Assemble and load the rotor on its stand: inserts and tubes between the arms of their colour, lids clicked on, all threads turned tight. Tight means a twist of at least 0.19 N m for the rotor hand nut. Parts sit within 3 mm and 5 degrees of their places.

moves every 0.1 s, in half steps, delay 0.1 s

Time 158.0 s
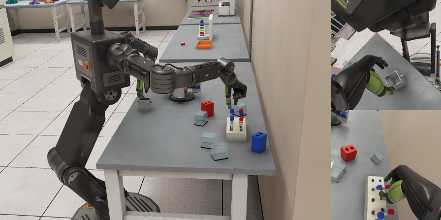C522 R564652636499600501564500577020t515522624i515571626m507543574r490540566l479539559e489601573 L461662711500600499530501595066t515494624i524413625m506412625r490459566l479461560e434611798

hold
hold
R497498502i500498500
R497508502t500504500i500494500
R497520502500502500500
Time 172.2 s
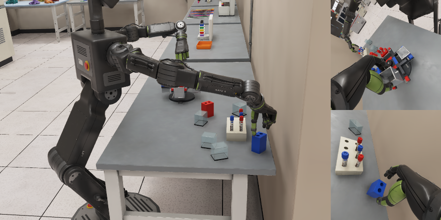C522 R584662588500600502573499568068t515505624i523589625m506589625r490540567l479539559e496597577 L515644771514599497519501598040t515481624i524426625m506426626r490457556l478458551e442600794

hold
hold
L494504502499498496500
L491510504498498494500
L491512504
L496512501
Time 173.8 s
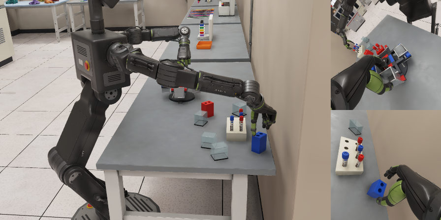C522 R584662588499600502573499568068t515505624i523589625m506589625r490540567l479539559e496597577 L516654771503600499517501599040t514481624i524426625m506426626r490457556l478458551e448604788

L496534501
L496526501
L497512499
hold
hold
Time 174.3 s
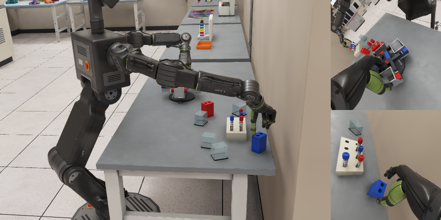C522 R584662588500600502573499568068t515505624i523589625m506589625r490540567l479539559e495597577 L516662771503600499517501598040t514481624i524426625m506426626r490457556l478458551e449608786

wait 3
L496498501
hold
hold
R497504502t500505500i500495500m500495500 L496496501t501488498i499506499m500506498
R498516501 Lt500499500i500501500m500501500
R497524499t500505500i500495500m500495500 Lt500502500i500498500m500498500
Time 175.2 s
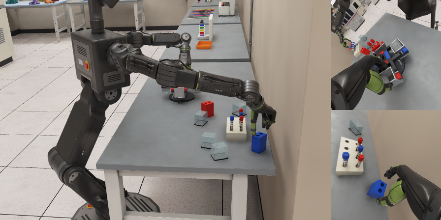C522 R584663589500600502573499568066t515506624i523587625m506588625r490540567l479539559e496597577 L516662771503600499517501598041t514482624i524426625m506426626r490457556l478458551e449608786

R496524501t500505500i500495500m500495500 L496494501t500504500i500496500m500496500
R496516501500502500500t500505500i500495500m500495500e509506506 L496478501t500506500i500493500m500493500r500501502l500501501e503482501
Rt500504500i500495500m500495500e506506506 L494458502t500504500r500503503l501502505
R496498501500500500500t500504500i500495500m500495500 L483436506i500497500m500497500r500502506l500501503
Rt500504500i500495500m500495500 L468422516r500501504l501501505
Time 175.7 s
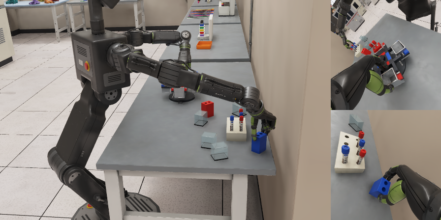C522 R584669588499600502574499568050t515514624i523579625m506579625r490540567l479539559e497598578 L516657771503600499517500598054t514488624i524419625m506419626r490459558l478459553e448605787

Rt500504500i500495500m500495500 L441424531501500502500t501500500l501501504
Rt500503500i500499500m500499500r500500499 L417434545r500500502
Rt500510499i500497499m500497499r500500498l500500498 L402452554r500500502l500500502e416480565
Rt501517497i500494499m500494498r500500497 L394470557498500501500r500500502e408486557
Rt501518497i499492499m500492498r500500497l501500497 L391484559498500504500r500500502l500500501
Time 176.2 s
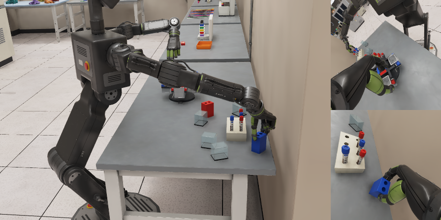C522 R584668588499600502573499568046t515515625i524576625m506576625r490540566l479539559e498598578 L498639781503600500517499598055t515488624i524419625m506418626r490460563l479461558e431597802

R497492502t501518497i499490499m500490498r500500497 L391492559r500500502
R497476502r500500497l501500498 L392496558r500500502
R497454502500498500500r500500497l500500498e496500498 L391498559e404498525
R492430510502496499500r500500497l500500498 L396500556501500502500
R488410518502496499500 L403500553
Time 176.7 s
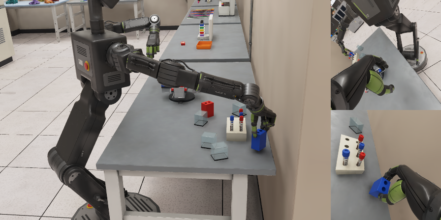C522 R584664589499600502573499569044t515517624i524575626m507575626r490540561l479539555e497598578 L469637796502600499517500598055t515488624i524419625m506418626r490460566l478461559e403597812

R480400535502494499500r500501497l500501498 L418500546499500503500
R470398553502492499500 L431500538
R462404570502490499500 L446502531
R455414584502490499500t502518497m499491497r500501499l500501498 L458502523
R447430594502490499500 L477502513
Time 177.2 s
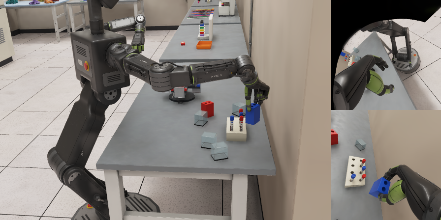C522 R577638600501600504568497573044t515516624i524575626m507575626r490541558l479540553e489599573 L448638808501600500517500599055t515488624i524419625m506418626r490460566l478461559e385598813

R445444598502490499500
R442454602504488499500r499501499
R442462605504488499500 L497498499
R440470606504488499500
R438474610503488498500
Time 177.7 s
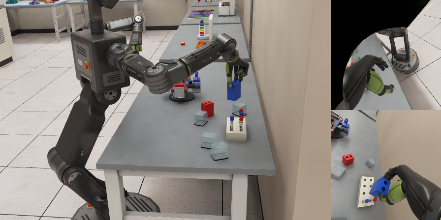C522 R562623627502600505560495580043t516516624i524575626m506575625r490542556l478541551e486599571 L445638810500600500517500598055t515488624i524419625m506418626r490460566l478461559e383598813

R438480610503488498500
R438486610504486499500
R438488610504486499500
R438492607504488499500
R438494607503488498500
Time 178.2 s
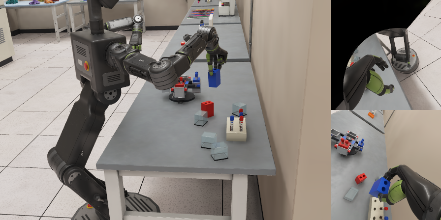C522 R544619657502600508550492586043t516516624i524575626m506575625r490542556l478541551e491596574 L445638810500600500517500598055t515488624i524419625m506418626r490460566l478461559e382598813

R437496608503486498500
R438498610504486499500e556464549 Le498500501
R438498610504488499500e559460557
R440500609503488498500e561458572 Le503494501
R438504607503488498500t500518497r500501499e561460582
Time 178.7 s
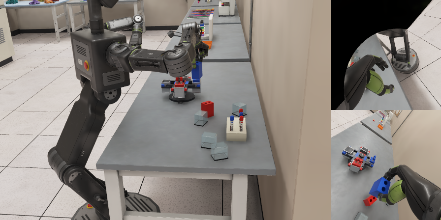C522 R527619688503599511539489591043t516516624i524575626m506575625r490542556l478541551e506588587 L445638810500600500517500598055t515488624i524419625m506418626r490460566l478461559e382598813

R438502607504488499500e558462593
R437508608504488499500e554466605
R440510609503490498500e548468614
R440512606504490499500e538476621 L499498498
R440518606504490499500e530486623
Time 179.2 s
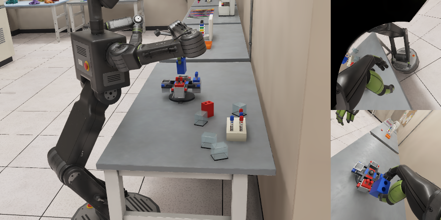C522 R510621718502599513528487595043t515516624i524575626m506575625r490543556l478541551e521578614 L445638810500600500517500598055t515488624i524419625m506418626r490460566l478461559e382597813

R442524602503490498500e521496624
R447530594503492498500e513506618
R454536583503494501500e506516604
R464542562503496501500e502524580
R475546542503496498500
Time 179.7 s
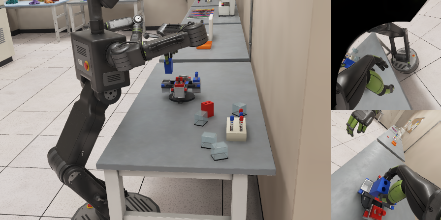C522 R494629746501599515520485597043t515516624i524575626m506575625r490543556l478541551e526577647 L445638810501600500517500598055t515488624i524419625m506418626r490460566l478461559e382597813

R486542523
R494536509503498501500
R498520501
R501504497500500500500
hold
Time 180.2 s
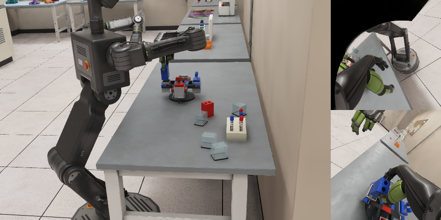C522 R490640753501599517517483597043t515516624i524575626m506575625r490543556l478541551e526585656 L445638810500600500517500598055t515488624i524419625m506418626r490460566l478461559e382597813

hold
hold
hold
R501498494
R505498492 L503496493
hold
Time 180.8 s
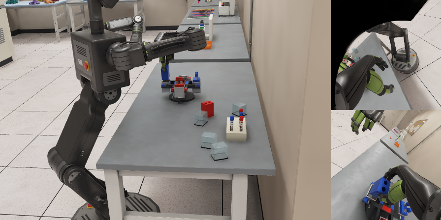C522 R490640753501599516517484597043t515516624i524575626m506575625r490543556l478541551e526584656 L445638810500600500517500598055t515488624i524419625m506418626r490460566l478461559e382597813

hold
hold
R499506496502500503500
R500512493503502505500
R500512493
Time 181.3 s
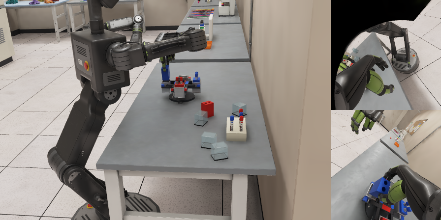C522 R491640752500599517518483597043t515516624i524575626m506575625r490543556l478541551e526585655 L445638810501600500517500598055t515488624i524419625m506418626r490460566l478461559e382597813

R499510496
R498506494
R498504494498500501500
R499506503485500503500
R502510513474500505500e488468544
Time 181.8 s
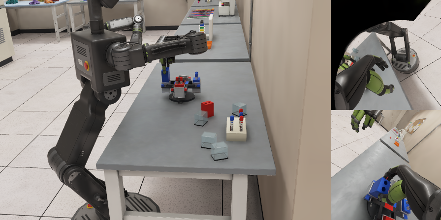C522 R491643752499598517519483597043t515516624i524575626m506575625r490543556l478541551e527588654 L445638810501600500517500598055t515488624i524419625m506418626r490460566l478461559e382597813

R503518515479500504500e488480541
R502528511489500502500e494506528
R499540503496500501500e499522517
R499546498e500526512
R499540498 L499498496
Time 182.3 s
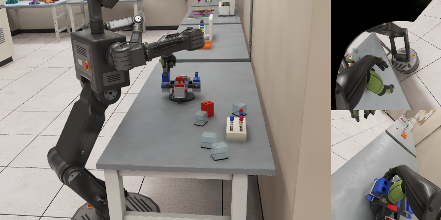C522 R491651754496600502519499598044t515516624i524575626m506575625r490543556l478541551e524586663 L445638810501600500517500598055t515488624i524419625m506418626r490460566l478461559e382597813

R501528497
R499514498
hold
hold
Rt501514498i499493499m500494499
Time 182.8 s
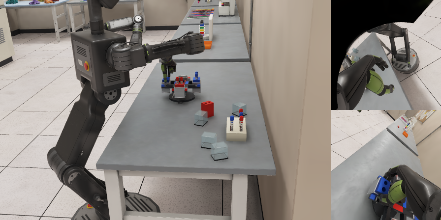C522 R491658755496600502519499598043t515516624i523575626m506575625r490543556l478541551e525591664 L445638809501600500517500598055t515488624i524419625m506418626r490460566l478461559e382597813

R499498496t500505500i500498500m500498500
Rt500499500i500501500m500501500
R499494498t500497500i500503500m500503500
R499478498t500496500i500505500m500505500
R501458494500498500500t500493500i500509500m500508500r500499504l500500503
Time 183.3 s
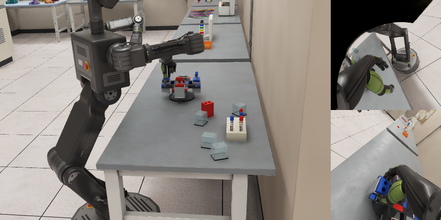C522 R491657754496600502519499598048t515514625i523576626m506577625r490543556l478541551e525590664 L445638810500600500517500598055t515488624i524419625m506418626r490460566l478461559e382597813

R510438482500492500500t500496500i500506500m500506500r500499503l500499503
R522428464500486500500t500499500m500503500r500498506l501498506
R541444435500482500500r500499504l500499504e509466418
R558468410500478500500l500500503
R565486398500474500500r500500502l500500502
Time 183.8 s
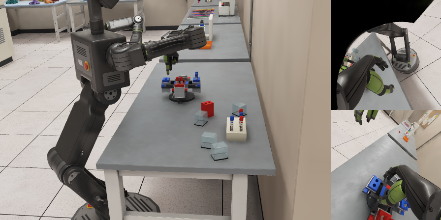C522 R496643747496600502509499600059t515509625i523584626m506584625r490541562l478540556e526582652 L445638810501600500517500598055t515488624i524419625m506418626r490460566l478461559e382597813

R567496394499472498500r500500502
R565500395499470498500r500500502
R567500397499470498500r500500502l501500501
R567502397499470498500e478526414
R567506397499468498500e475522425
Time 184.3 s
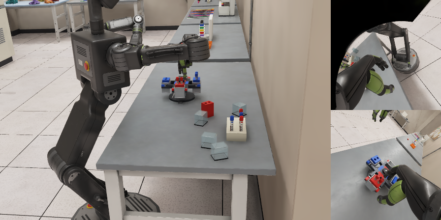C522 R516641719497600501484498599059t515510625i523584626m506584625r490541565l478540558e525588620 L445638809501600500517500598055t515488624i524419625m506418626r490460566l478461559e382597813

R567512397499468498500l500500501e476526437
R565520398499470498500e478524452
R559530407499474498500e484520468
R554542417499476498500e489518479
R539550439499482498500
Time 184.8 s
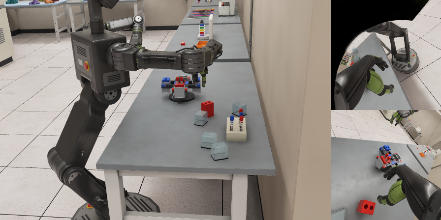C522 R534646692498600501457498590059t515510625i523584626m506584625r490541566l478539560e518594603 L445638809500600500517500598055t515488624i524419625m506418626r490460566l478461559e382597813

R527554456499486498500
R514550474499490498500
R505542490499494498500
R499524496
R499506498500498500500
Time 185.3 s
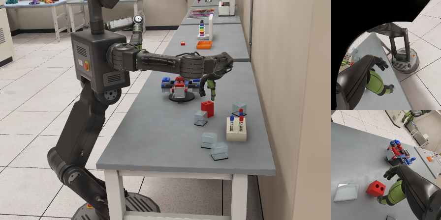C522 R541660682499600500447499585059t515510625i523584626m506584625r490541566l478539560e518599602 L445638809500600500517500598055t515488624i524419625m506418626r490460566l478461559e382597813

hold
hold
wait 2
R497498499
R496498501
hold
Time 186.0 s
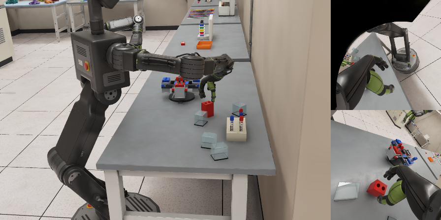C522 R541661682498600500446499584059t515510625i523584626m506584625r490541566l478539560e518600602 L445638809500600500517500598055t515488624i524419625m506418626r490460566l478461559e382597813

hold
hold
R498510501t500504500i500496500m500495500
R497520502
R497528499t500504500i500496500m500495500
R499528498t500504500i500495500m500495500
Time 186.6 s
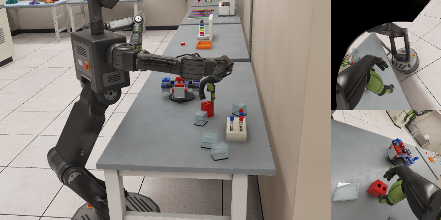C522 R541664682498600500446499584053t515512625i523581626m506580625r490541566l478539560e518600602 L445638809500600500517500598055t515488624i524419625m506418626r490460566l478461559e382597813

R497518499t500504500i500495500m500495500
Rt500504500i500494500m500495500
Rt500504500i500494500m500495500
R499498498t500505500i500494500m500495500
Rt500505500i500493500m500495500
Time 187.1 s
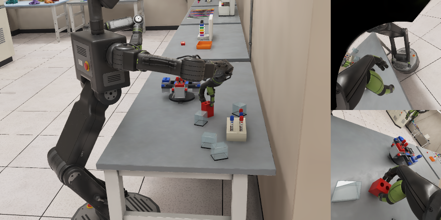C522 R541668682498600500446499584040t515518625i523573626m506573625r490541566l478539560e518602603 L445638809500600500517500598055t515488624i524419625m506418626r490460566l478461559e382597813

Rt500505500i500493500m500495500
Rt500505499i500497499m500498499
Rt501512497i499496498m500497498r500500498l500500498
Rt502519495i499493497m500494497r500500497l501500497
R499494498i499491498m500492498
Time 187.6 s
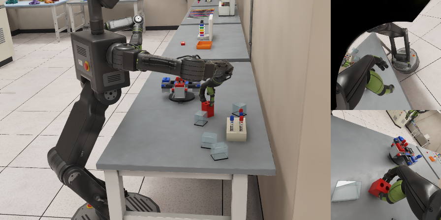C522 R541668682498600500446499584034t515520625i524569626m506569625r490541565l478539559e518602603 L445638809500600500517500598055t515488624i524419625m506418626r490460566l478461559e382597813

R498478501500502500500i499490498m500491498r500500497l501501497
R497456502500504500500r500500497
R497430507500508500500m499491497l500500498e498474494
R495410515498512501500r500500497l500500498e502468499
R492396532498516504500e507468510
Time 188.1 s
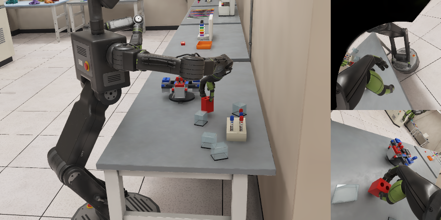C522 R541659683498600500449499586033t515521624i524569626m506569625r490541561l479540555e518599602 L445638809500600500517500598055t515488624i524419625m506418626r490460566l478461559e382597813

R487394549498518504500t501518496m500492497r500501497l500501498e511466521
R482404571498522504500e520460542
R478418591497524507500
R473436606497526507500r500501499l500501498
R472454614499526506500
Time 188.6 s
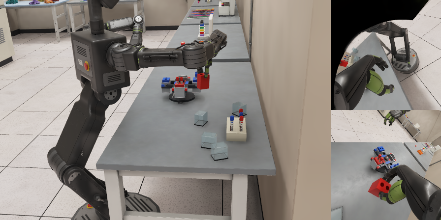C522 R537634699494600498466500594033t515521624i524569626m506569625r490541557l478541552e521589610 L445638809500600500517500598055t515488624i524419625m506418626r490460566l478461559e382597813

R468474616499526506500e521470584
R469484618501526504500r499501499e517470592
R471494617501526504500e511474598
R470500620502526506500e505478602
R470506620502526506500
